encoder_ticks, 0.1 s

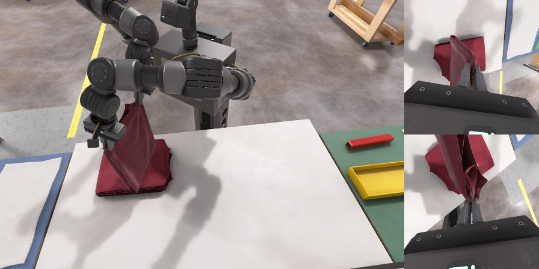R joints 148 0 -99 118 -72 45 6, 352 -52 387, 15 -23 -96, 29 -92 27, 5. L joints 129 7 -107 81 -66 35 9, 570 19 387, 16 -23 -96, 28 -92 27, 9. Torso joints 720. Base. Camera 718 523 956, -50 -36 -79, -56 83 -3
3730,2051,923,3388,1234,2563,2121,5,3517,2131,827,2973,1293,2441,2150,9,720,0,0,2048

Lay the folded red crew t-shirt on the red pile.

3742,2069,879,3402,1229,2550,2053,4,3500,2116,835,2938,1308,2428,2172,5,719,0,0,2048
